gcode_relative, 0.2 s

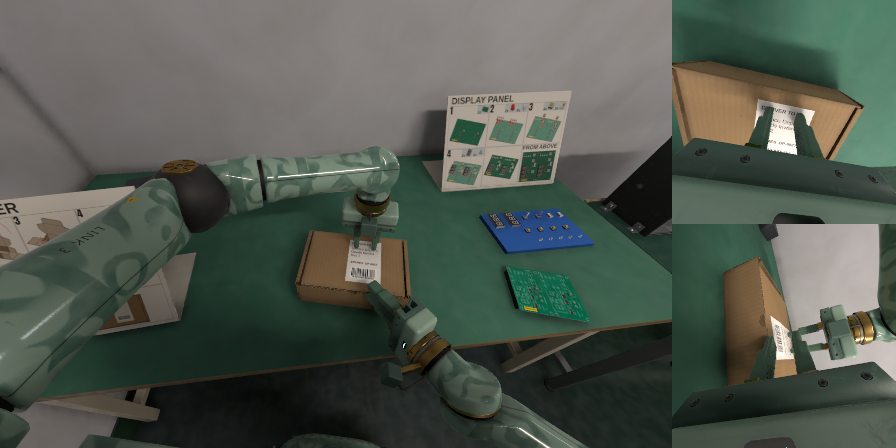R 393 -41 904, 77 63 -13, 16 1 99, 23. L 525 -22 893, 0 0 -100, -4 -100 0, 30. Base. Camera 153 9 1350, 68 7 -73, 11 -99 0

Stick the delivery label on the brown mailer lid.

T1 G91 G1 X-14.3 Y-25.3 Z10.5 A0.4 B2.1 C0.0 S40.9
T2 G91 G1 X-8.7 Y0.0 Z7.5 A0.0 B0.0 C0.0 S29.8
